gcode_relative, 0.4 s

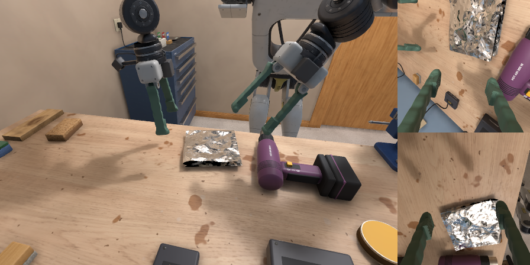R 624 -405 121, -2 14 -99, -99 -13 0, 110. L 654 -179 166, 22 -55 -81, -7 82 -57, 80. Camera 1065 -214 391, -81 -19 -56, -22 98 -1

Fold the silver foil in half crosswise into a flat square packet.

T1 G91 G1 X-4.5 Y5.4 Z-2.6 A-1.3 B-1.3 C4.7 S110.3
T2 G91 G1 X0.0 Y0.4 Z0.2
